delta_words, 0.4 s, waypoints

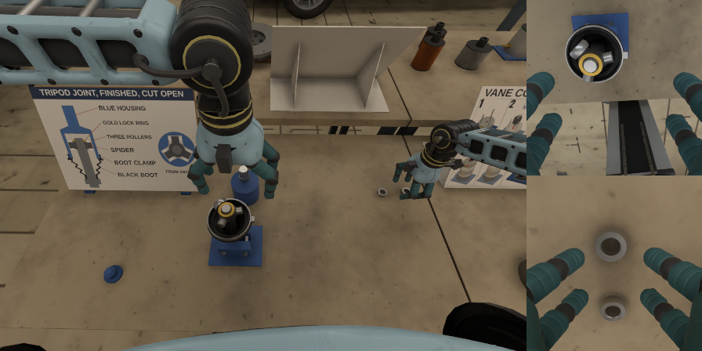R 424 622 374, 0 100 0, 3 0 -100, 43, tips 19 -30 132, 19 30 131, -19 30 131, -19 -30 131. L -41 330 211, 0 100 0, 100 0 -8, 88, tips 19 52 131, 19 -52 131, -19 -52 131, -19 52 131. Base. Head -4 56. Camera 662, 0 83 56, 100 0 0

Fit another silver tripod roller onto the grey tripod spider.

R left 1 down 26 away 3 close 8t500502500i500498500m500498500r500502500 L right 0 close 1t500500500i500500500m500500500r500500500 B500500500
